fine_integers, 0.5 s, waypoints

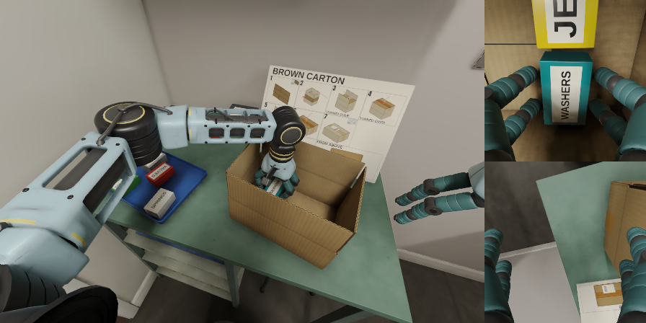R 353 -231 239, 0 0 -100, 23 97 0, 112, tips 18 -66 131, 19 66 131, -19 66 131, -19 -66 131. L 498 45 39, 0 0 -100, 23 97 0, 52, tips 18 35 131, 19 -34 131, -19 -34 131, -19 34 131. Base. Head 18 46. Camera 131 24 514, 66 22 -72, 31 -95 0
35336,-23054,23882,-3594,-31206,30,11170,1811,-6633,13140,1857,6589,13141,-1857,6601,13126,-1857,-6604,13141,49814,4523,3910,-3695,-31191,-68,5207,1808,3477,13069,1857,-3350,13103,-1857,-3363,13095,-1857,3378,13087,0,0,0,3172,7947

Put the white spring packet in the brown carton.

35345,-23041,23881,-3593,-31208,47,11170,1817,-6629,13143,1857,6584,13146,-1857,6594,13132,-1857,-6596,13148,49816,4516,7975,-3695,-31189,-80,5702,1809,3705,13069,1857,-3678,13103,-1857,-3662,13097,-1857,3670,13089,5,15,1,3175,7948
